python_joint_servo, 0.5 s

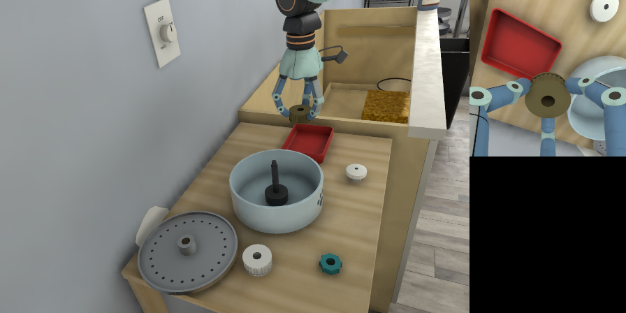R joints 19 18 82 5 70 -116, 484 -162 988, 0 2 -100, -9 100 2, 47, tips 0 -30 146, 27 16 146, -29 17 146. Torso joints 166. Base. Camera 186 500 1373, 51 -65 -57, -83 -54 -13
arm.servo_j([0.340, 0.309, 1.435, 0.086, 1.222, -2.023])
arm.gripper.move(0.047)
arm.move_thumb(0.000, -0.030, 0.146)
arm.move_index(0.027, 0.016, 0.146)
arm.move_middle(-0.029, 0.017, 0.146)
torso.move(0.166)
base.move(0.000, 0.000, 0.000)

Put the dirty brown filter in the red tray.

arm.servo_j([0.429, 0.429, 1.437, 0.100, 1.100, -2.149])
arm.gripper.move(0.033)
arm.move_thumb(0.000, -0.014, 0.141)
arm.move_index(0.008, 0.005, 0.138)
arm.move_middle(-0.008, 0.004, 0.138)
